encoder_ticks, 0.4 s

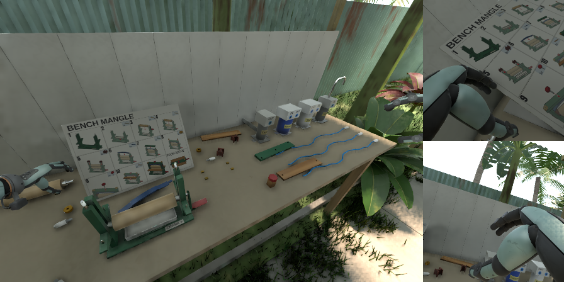R joints 6 63 51 112 125 -78 36, 401 -424 412, 48 62 -62, 80 -2 60, 62, tips 13 2 104, 17 77 106, 3 76 105. L joints 13 75 -8 90 97 -34 -1, 543 470 138, 38 -16 -91, -90 13 -40, 62, tips 13 -2 105, 18 -77 106, 4 -77 105. Torso joints 272. Base. Camera 132 -7 576, 81 -7 -58, -8 -100 1
2118,2762,2629,3319,3471,1155,2458,62,13,2,104,17,77,106,3,76,105,2200,2898,1955,3074,3152,1663,2040,62,13,-2,105,18,-77,106,4,-77,105,272,0,0,2048

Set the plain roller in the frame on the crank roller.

2118,2762,2629,3319,3471,1155,2459,62,13,2,104,17,77,105,3,76,105,2296,2854,1876,2994,2678,1565,2385,62,13,-2,105,18,-76,106,4,-76,105,272,0,0,2048
